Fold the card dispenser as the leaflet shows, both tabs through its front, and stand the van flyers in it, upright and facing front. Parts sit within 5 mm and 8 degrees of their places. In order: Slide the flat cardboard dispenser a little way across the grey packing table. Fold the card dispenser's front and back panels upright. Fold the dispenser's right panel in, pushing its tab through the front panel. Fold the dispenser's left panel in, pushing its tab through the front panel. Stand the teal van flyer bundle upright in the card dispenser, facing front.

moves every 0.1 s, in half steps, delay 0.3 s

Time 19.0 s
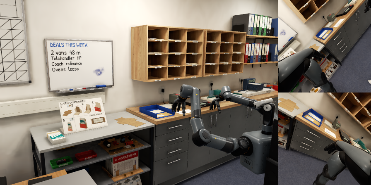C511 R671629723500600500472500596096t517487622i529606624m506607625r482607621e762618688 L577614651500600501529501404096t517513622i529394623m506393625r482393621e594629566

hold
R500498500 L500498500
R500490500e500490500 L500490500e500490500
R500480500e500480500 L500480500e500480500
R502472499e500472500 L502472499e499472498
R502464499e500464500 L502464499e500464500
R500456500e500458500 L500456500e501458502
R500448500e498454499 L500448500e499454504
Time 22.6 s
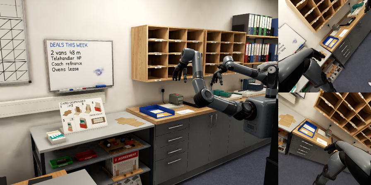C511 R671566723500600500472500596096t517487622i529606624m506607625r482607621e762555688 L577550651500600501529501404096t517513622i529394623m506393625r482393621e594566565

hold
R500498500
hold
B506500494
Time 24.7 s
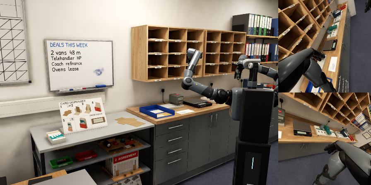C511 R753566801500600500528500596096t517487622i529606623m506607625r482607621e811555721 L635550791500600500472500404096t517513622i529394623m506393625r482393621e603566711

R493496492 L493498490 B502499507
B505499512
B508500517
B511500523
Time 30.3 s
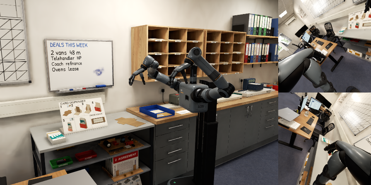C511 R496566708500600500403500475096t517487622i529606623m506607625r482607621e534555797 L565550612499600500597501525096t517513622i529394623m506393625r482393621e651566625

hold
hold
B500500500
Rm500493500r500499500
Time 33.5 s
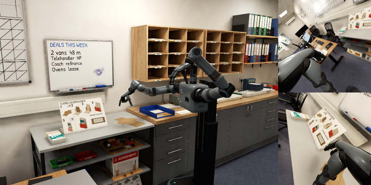C511 R467632766503599489409507540071t517487622i529605624m506544575r487540567e540612830 L565550611499600500597501526096t517513622i529394623m506393625r482393621e651566625

R519558588511522501500e548534536
R520548577509520502500e542526531
R521538565509516502500e537520527
R517528551507512502500e529512521
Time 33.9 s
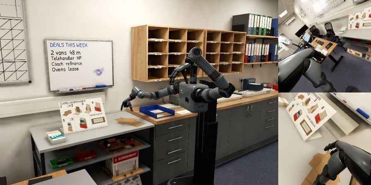C511 R469646785501600494417504556071t517487622i529605624m506544575r487540567e551622840 L565550611499600500597501525096t517513622i529394623m506393625r482393621e652566625

R513520536506510500500e520510513
R509512522504506501500e512506507
hold
hold
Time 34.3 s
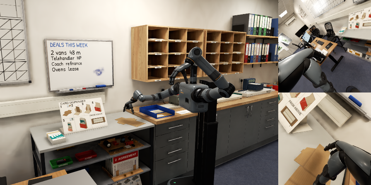C511 R473653798499600500424499565071t517487622i529605624m506544575r487540567e558625844 L565550611499600500597501526096t517513622i529394623m506393625r482393621e651566625

hold
R500504500 L480538504501504510500t500499500i500501500m500501500r500501500
R500508500 L458576506500506521500t500494502i499506501m500507500r501507500
R502510499 L450592506501508525500t500489502i499511501m500512500r501512500e543552498
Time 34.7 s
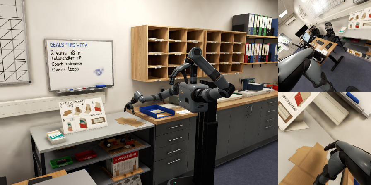C511 R474654800498600501425498566071t517487622i529605624m506544575r487540567e559625845 L565550611499600500597501526096t517513622i529394623m506393625r482393621e652566625

R500508500 L448592509502510527500t500486501i499514501m500512500r501512500
R500508500 L449592511502510527500t500488500i499512500m500512500r501512500
R500510500 L450592513502510527500t500491499i499511500m500512500r501512500e532550503
R500510500 L450592515502510529500t500489500i499511500m500512500r501512500
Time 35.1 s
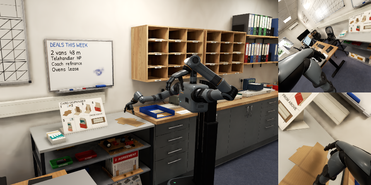C511 R474656800499600501425498566071t517487622i529605624m506544575r487540567e559626845 L556565612485599501597514521085t517504624i528404625m506402625r483403621e660575625

R500508500 L451590516504512528500t500487500i499512500m500512500r501512500
R500510500 L452594520504512528500t500495500i500501500m500501500r500505500
R500510500 L452592522504512528500t501484498i500507499m500503499r500504500
R500510500 L456592529506512527500t500499500i500503500m500504500r500503500e504530501
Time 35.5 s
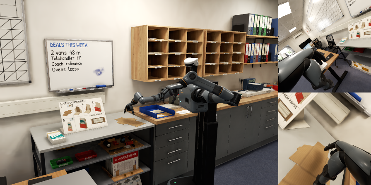C511 R474658800498600501425498566071t517487622i529605624m506544575r487540567e560626845 L544585615467594504593533514056t517490624i527419625m506417625r484418621e666584625

R501510502 L458590535508514527500t500498500e499526498
R501508502 L460588541508514527500t500498500i500502500m500501500e492516494
R500508500 L463588546508514527500t501484497i499509498m500502499
R500510500 L470584555510514528500t499501500i500499500m500501500
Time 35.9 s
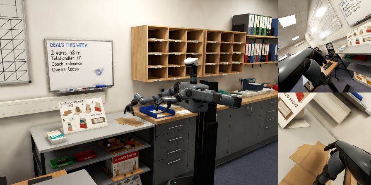C511 R474660800498600501425498566071t517487622i529605624m506544575r487540567e560627845 L534604621450586511586550507040t517480623i526425625m506423624r485424621e667590626

R500510500 L477582563510514526500t499506501i500497501
R500506500 L480576573512516526500
R502508499 L484570580512516526500i500499500
R500510500 L489566584511516524500
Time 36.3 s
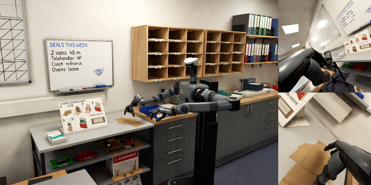C511 R474662800499600501425498566071t517487622i529605624m506544575r487540567e561628844 L526622632436574522576565502032t517475623i526428624m506425624r485425621e663600625

R500510500 L492562588511516524500
R500508500 L497556588511516522500
R500508500 L501554589510514520500
R500508500 L506550592508514521500
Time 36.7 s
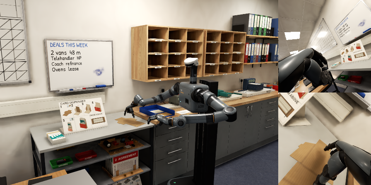C511 R474664800498600501425498566071t517487622i529605624m506544575r487540567e561628844 L522638652426557537561579500039t517481624i526426625m506425624r485425621e658613626

R500510500 L507548594508514521500
R501510502 L508546593508514519500
R500510500 L511544595508514519500
R500508500 L512542592505514517500
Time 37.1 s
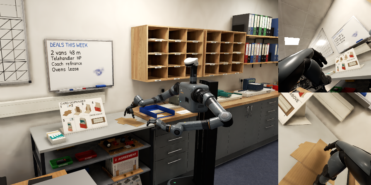C511 R474666800498600501425498566071t517487622i529605624m506544575r487540567e561629844 L523649672423542548548588500040t517481624i526426625m506425624r485425621e653624628

R502508499 L512542592505516517500
R502508499 L515540594505516517500
R500510500 L517540593505514517500e458542527
R500510500 L517540593505514517500e457542531
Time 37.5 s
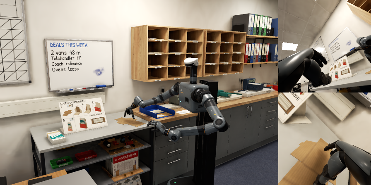C511 R474668800498600501425498566071t517487622i529605624m506544575r487540567e562630844 L525657690423531556536593499040t517481624i526426625m506425624r485425621e645636634

R500508500 L517538593503516518500
R500508500 L517538595503516518500
R501508502 L519538592503516518500
R501510502 L519540594501516516500
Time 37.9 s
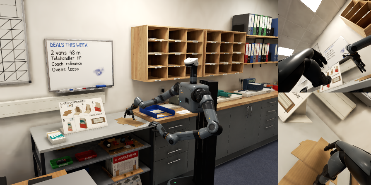C511 R474670800498600501425498566071t517487622i529605624m506544575r487540567e562630844 L529665711426518565523597500040t517481624i526426625m506425624r485425621e637645641

R500510500 L519540592501516516500
R500508500 L519538592501516516500
R500508500 L519536586503514516500
L512522555501510510500
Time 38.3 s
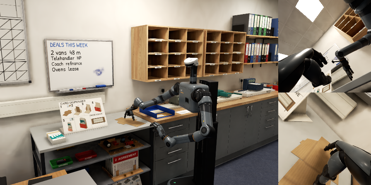C511 R474672800499600501425498566071t517487622i529605624m506544575r487540567e562631844 L533673732433507574510600499040t517481624i526426625m506425624r485425621e627654652

hold
hold
hold
hold
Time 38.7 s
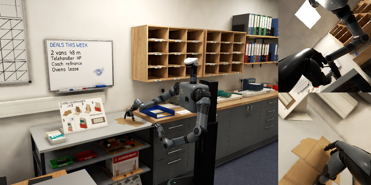C511 R474674801499600501425498566071t517487622i529605624m506544575r487540567e563631843 L536679747439500579500600500040t517481624i526426625m506425624r485425621e620657661

R500502500499500498500
R500514500
R500524500 L500500500
R500522500
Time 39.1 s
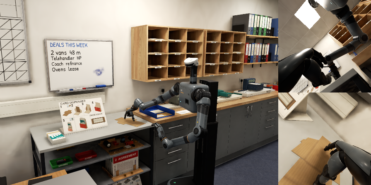C511 R474673800499600501425498566071t517487622i529605624m506544575r487540567e563631843 L536679747439500579500600500040t517481624i526426625m506425624r485425621e620657661

R500510500
R500506500
R503506497
R522506475499498498500
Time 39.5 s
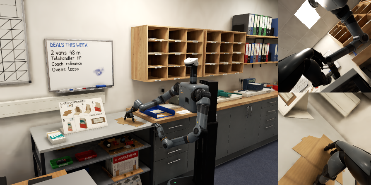C511 R474677800499600501425499566071t517487622i529605624m506544575r487540567e563632843 L536679747439500579500600500040t517481624i526426625m506425624r485425621e620657661

R540506451499496498500
R549506440500496500500
R551506439500494500500
R551506439
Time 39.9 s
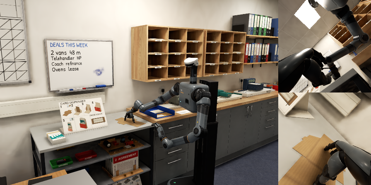C511 R477678797500600501424499565071t517487622i529606623m506544575r487540567e564634842 L536679747439500579500600500040t517481624i526426625m506425624r485425621e620657661

R551508439499494498500
R551506439499494498500
R548506442i500498500
R531506462502496499500i500497501
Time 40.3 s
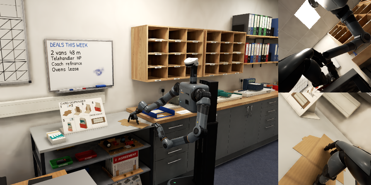C511 R488678783499600500422499562071t517487622i529606623m506544575r487540567e565639838 L536679747439500579500600500040t517481624i526426625m506425624r485425621e620657661

Rt501499500i500495502
R503506497499500498500i499494502
Ri499493502
R502504499i499492502
